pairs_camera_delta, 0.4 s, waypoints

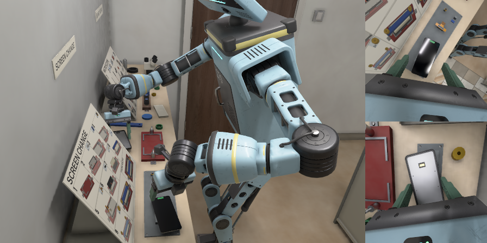R -283 74 1333, 8 98 17, -93 13 -34, 72. L -48 218 908, -24 61 76, 89 -18 43, 85. Base. Camera 1518, 6 -88 -48

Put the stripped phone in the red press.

R: position x=+44 y=-47 z=-27 rotation rx=-0.3 ry=+3.1 rz=+2.1 grip=-6 | L: position x=+0 y=+0 z=+0 | base forward=+0 left=+0 turn_left=+0.0
